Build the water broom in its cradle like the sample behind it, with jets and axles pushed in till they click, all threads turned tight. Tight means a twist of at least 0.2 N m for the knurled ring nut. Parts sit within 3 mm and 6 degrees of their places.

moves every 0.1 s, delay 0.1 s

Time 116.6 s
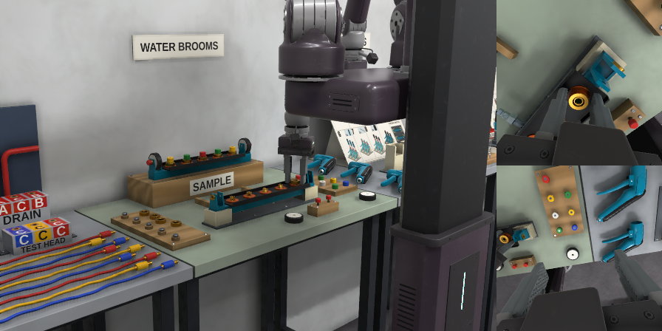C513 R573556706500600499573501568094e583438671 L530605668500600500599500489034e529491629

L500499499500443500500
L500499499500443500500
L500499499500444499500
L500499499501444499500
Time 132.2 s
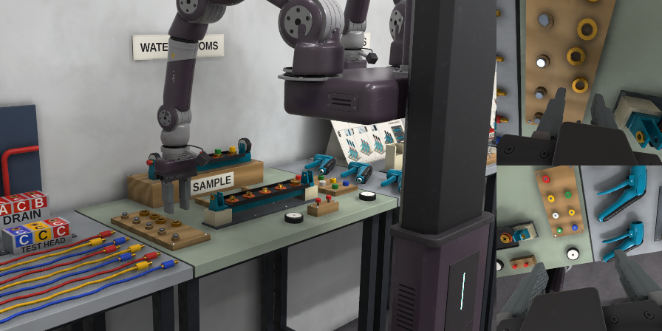C513 R573556706500600499573501568094e583438672 L453608606501600500572499569037e471485593

hold
hold
L499505501
L498510503
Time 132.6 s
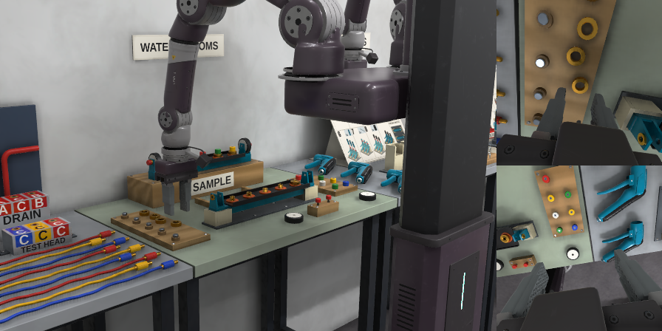C513 R573555706500600499573501568094e583438672 L453609606500600500572500569037e471486593

L498513503
L498513502
L500513500
L501510499
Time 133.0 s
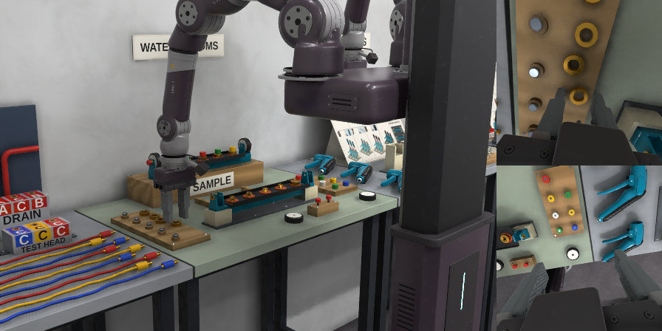C513 R573556706500600499573501568094e583438672 L452615607500600500572500569037e470492594

L501505499
hold
hold
L500499499500500500463
hold
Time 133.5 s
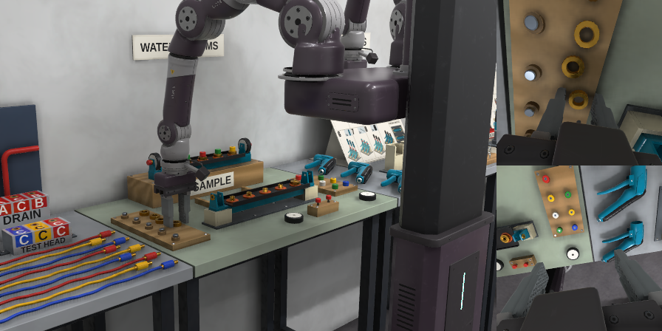C513 R573555706500600499573501568094e583438672 L452616607500600500572500569037e470493594

hold
L501500499
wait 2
L501490499
L501479500
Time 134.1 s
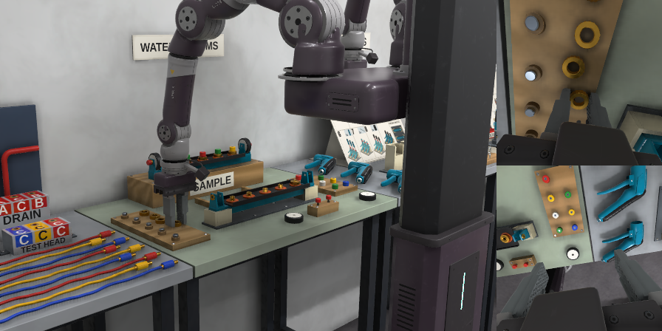C513 R573556706500600499573501568094e583438672 L452616607500600500572500569026e470492594

L503464503
L510455507500498500500
L522458516500487500500
L534469525500474499500
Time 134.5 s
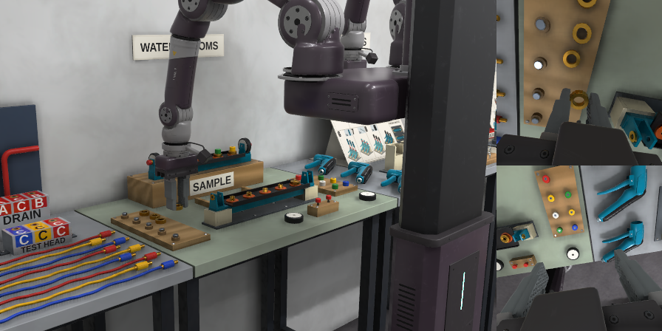C513 R573555706500600499573501568094e583438672 L455601609499600501570500571026e475476596

L542482532500468499500
L545492535501468499500
L547497536501468499500
L547498536501468498500
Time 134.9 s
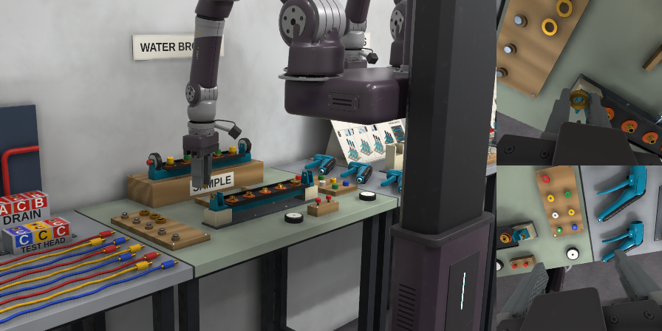C513 R573556706500600499573501568094e583438672 L472594622499600500533501595026e489472606

L547497536501468498500
L547497536501468499500
L547497536501469499500
L548498535501469499500
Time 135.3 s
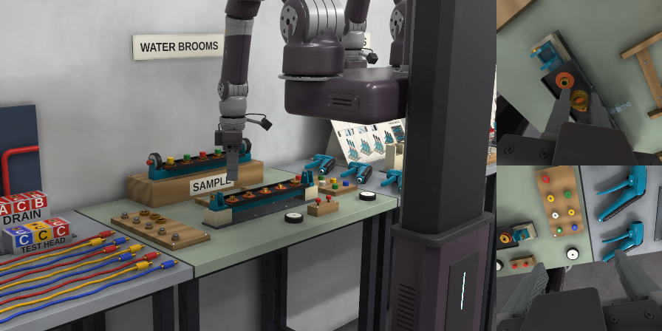C513 R573556706500600499573501568094e583438672 L491593637499600499488500599026e503472616

L547498536501468499500
L546499535501468499500
L542504532501470499500
L536511527501474499500
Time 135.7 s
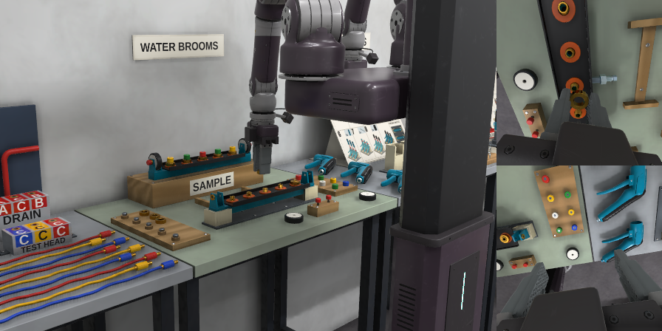C513 R573556706500600499573501568094e583438672 L510593652499600499446500584026e517475623

L523517517501484499500
L510518507
L503512501
hold
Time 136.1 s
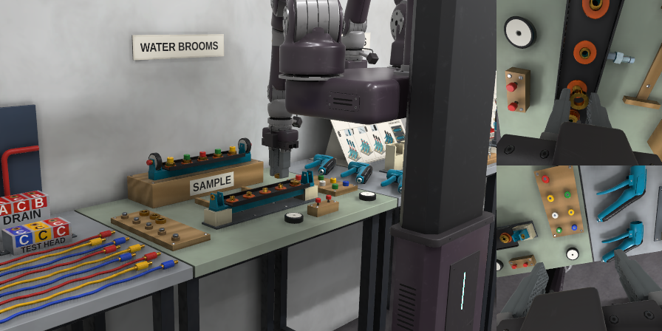C513 R573556706500600499573501568094e583438672 L518600658500600499431500572026e521482626

hold
hold
hold
L501501499
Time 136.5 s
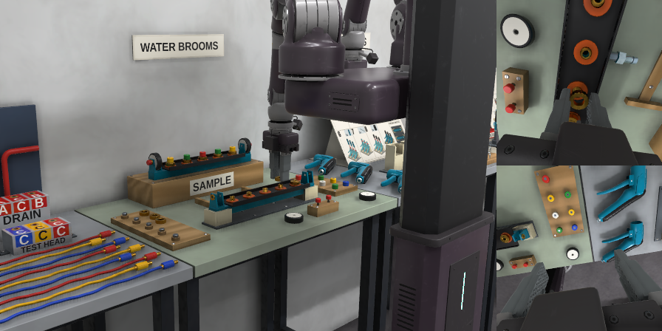C513 R573556706500600499573501568094e583438672 L519600659500600500431500572026e521482626

L502503498
L502504497
L501505498
L500505498
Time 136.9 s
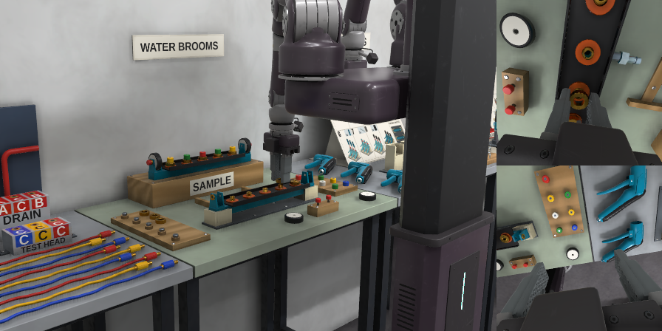C513 R573556706500600499573501568094e583438672 L519602658500600500431500572026e522484626

L500505499
L500504499
L500504499
hold
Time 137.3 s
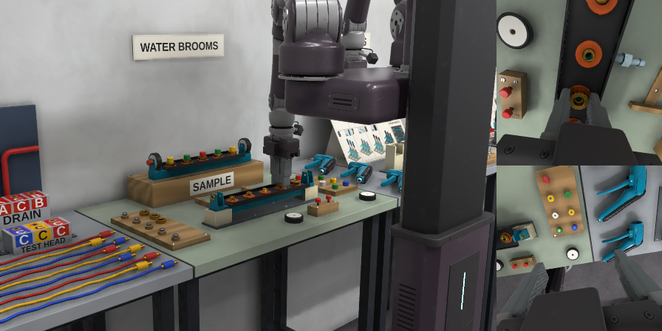C513 R573555706500600499573501568094e583438672 L519604658500600500431500572026e522485626

L500502499501500500500
hold
hold
L500499499500500500500
hold
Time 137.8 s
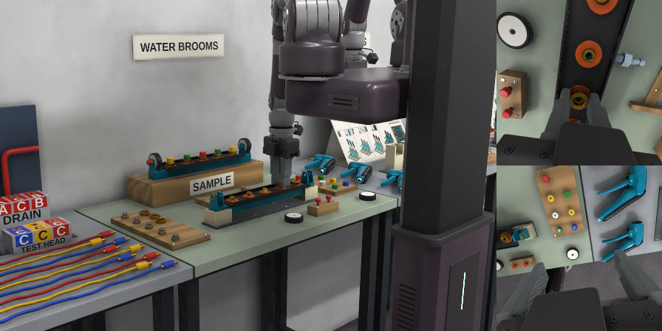C513 R573556706500600499573501568094e583438672 L519604658500600500431500572026e522485626

hold
hold
L500501499501522500500
L500502499501543501500
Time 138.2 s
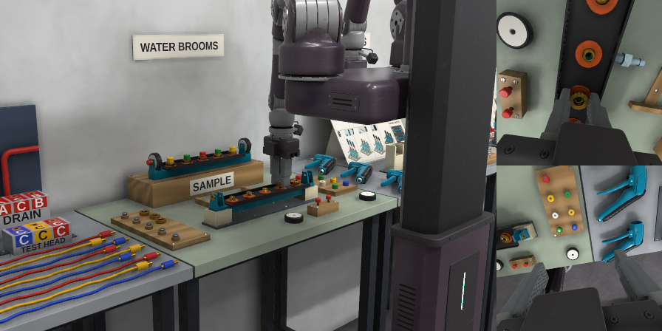C513 R573556706500600499573501568094e583438672 L519604658500600500433500574026e522485626

L500502499500553501500
L500502499500555501500
L500502499500555500500
L500502499500554500500
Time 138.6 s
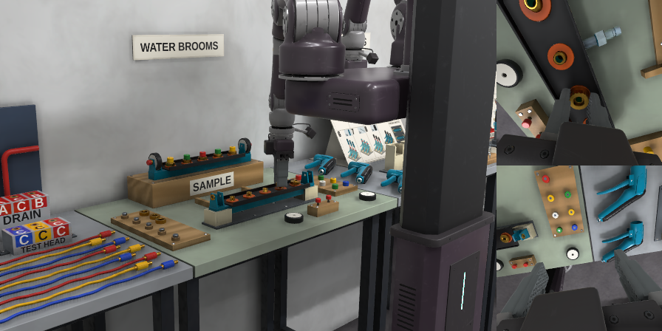C513 R573556706500600499573501568094e583438672 L519604658500600500502500600026e522485627

L500502499500555501500
L500502499500555501500
L500502499500554501500
L500502499500555501500
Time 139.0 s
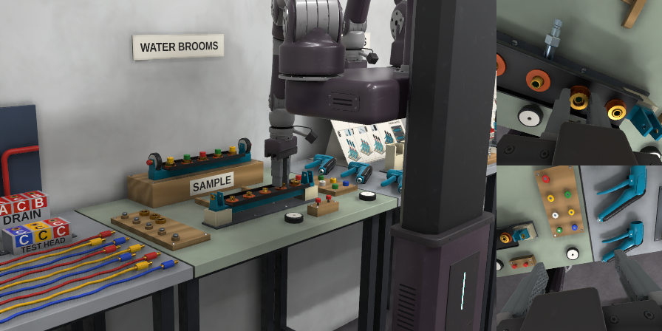C513 R573556706500600499573501568094e583438672 L519604658500600500572500569026e522485627

L500502499500555501500
L500502499500555501500
L500502499500555501500
L500502499500554501500
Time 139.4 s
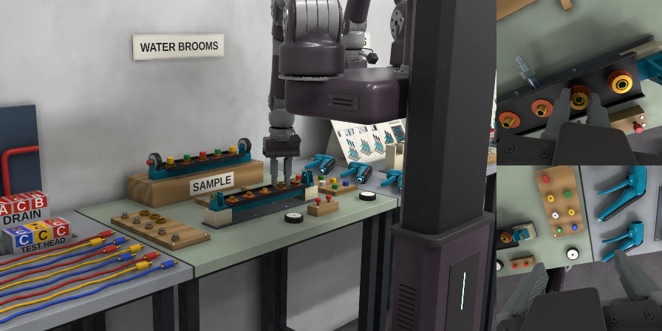C513 R573556706500600499573501568094e583438672 L519604658500600500600500498026e522485627

L500502499500555501500
L501502499500555501500
L501502499501554501500
L501502499501555501500
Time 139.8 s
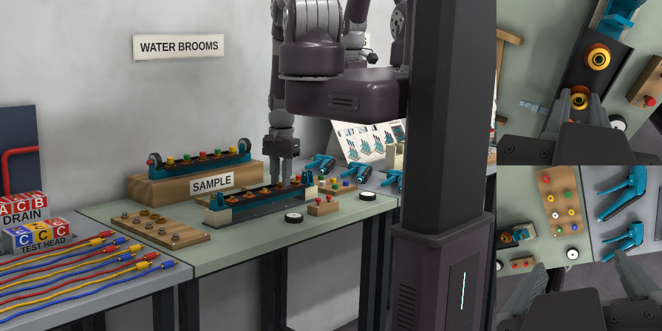C513 R573556706500600499573501568094e583438672 L519604658500600500570500428026e522485627

L501502499501555501500
L501502499500555501500
L501502499500555501500
L501502499501555500500
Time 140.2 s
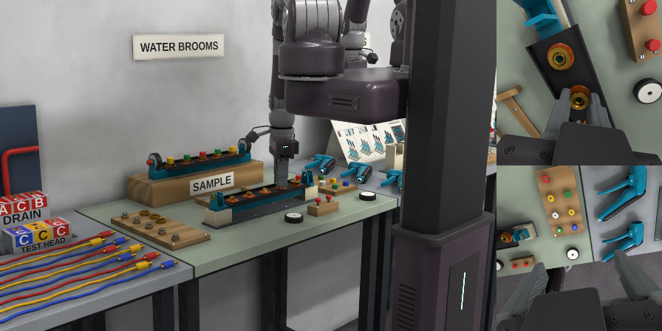C513 R573556706500600499573501568094e583438672 L519604658500600500499500400026e522485627

L501502499500555500500
L501502499500554500500
L500502499500555500500
L500502499500551501500
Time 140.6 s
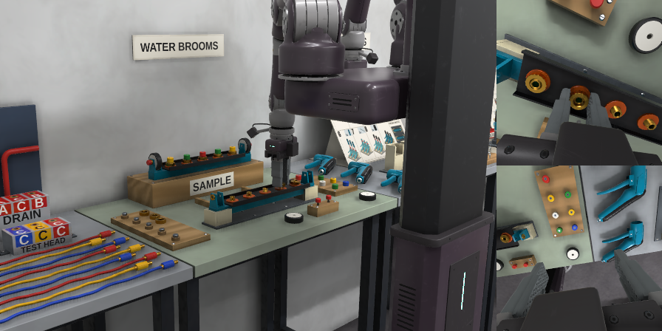C513 R573556706500600499573501568094e583438672 L519604658500600500429500430026e522486627

L500502499501533500500
L501502499501509500510
L501502499500480500508
L500501499500457499500
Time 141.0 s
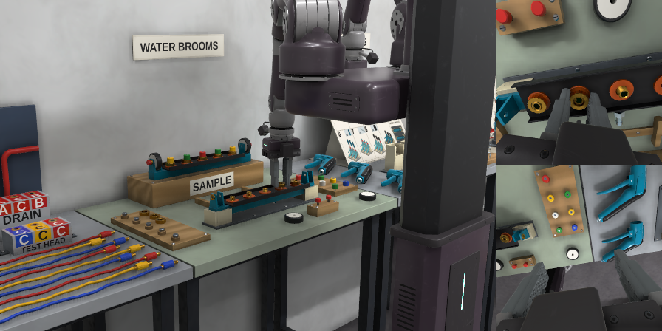C513 R573556706500600499573501568094e583438672 L519605658500600500409500457036e522486627

L500499499501446499500
L500499498500444500500
L500499498500444500500
L500499498500443499500
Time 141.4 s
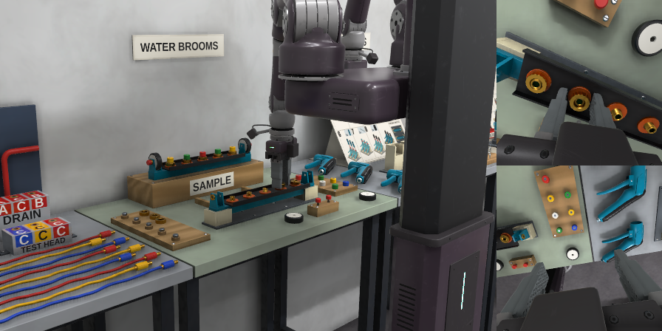C513 R573556706500600499573501568094e583438672 L519605658500600500464500407034e522486627

L500499499500443499500
L500499499500444499500
L500499499500444500500
L500499498500443500500
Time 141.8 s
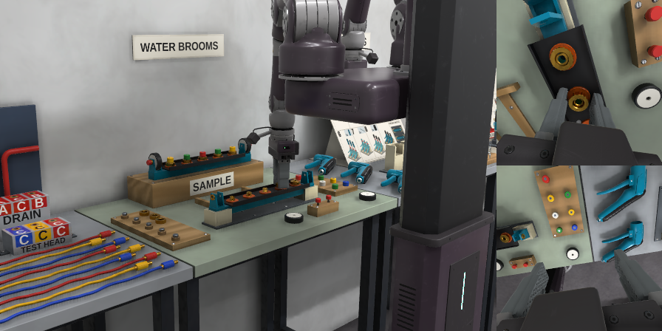C513 R573556706500600499573501568094e583438672 L519605658500600500543500410034e522486627

L500499498500443499500
L500499499501444499500
L500499499501444500500
L500499499500444499500
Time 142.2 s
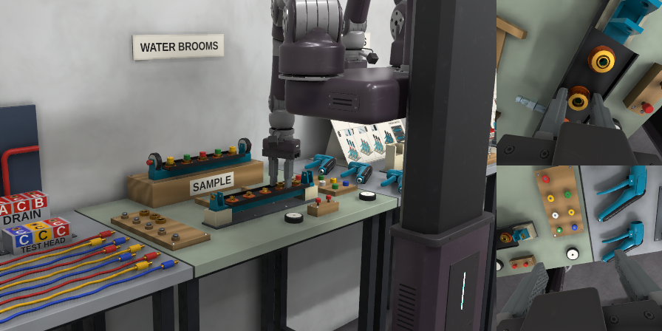C513 R573556706500600499573501568094e583438672 L519605658500600501595500470034e522486627

L500499499500443499500
L500499499500444499500
L500499498500444499500
L500499498500444499500
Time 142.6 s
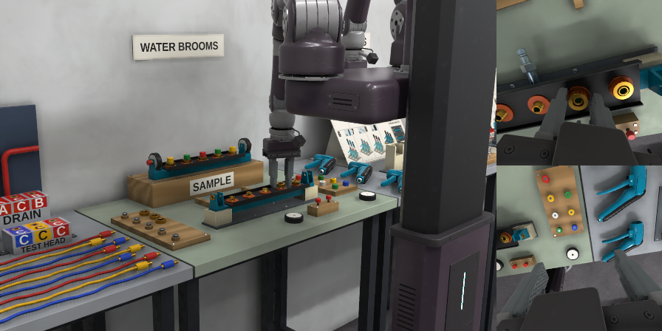C513 R573556706500600499573501568094e583438672 L519605658500600500587500549034e522486627

L500499499500443500500
L500499499500443500500
L500499499501444499500
L500499498501444499500
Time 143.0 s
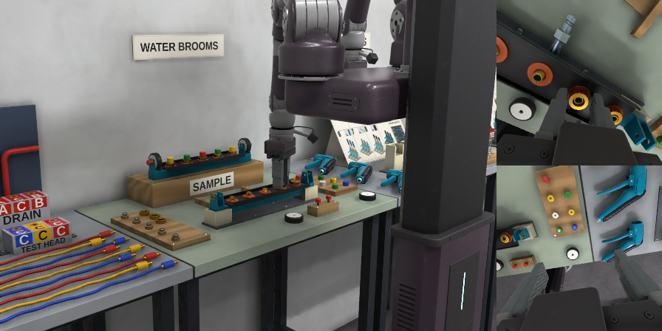C513 R573556706500600499573501568094e583438672 L519605658500600500523500597034e522486627

L500499498500444499500
L500499499500444500500
L500499499500444500500
L500500499501444499500
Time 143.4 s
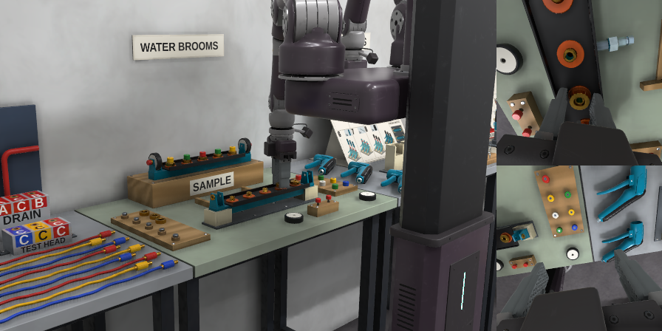C513 R573556706500600499573501568094e583438672 L519605658500600500445500584034e522485627

L500499499501443499500
L500499498500447500500
L500499499500466500500
hold
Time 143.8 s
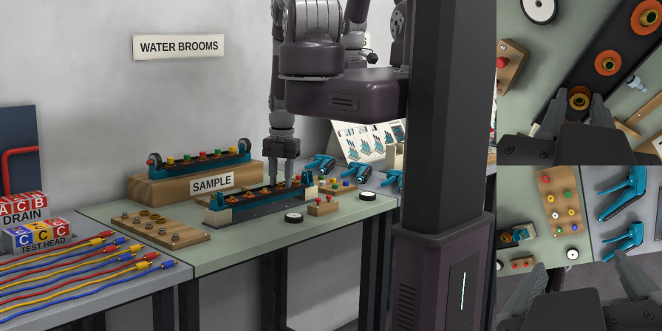C513 R573556706500600499573501568094e583438672 L519605658500600500403500522034e522485627

L500499499500498500500
L500499498500500500482
hold
hold
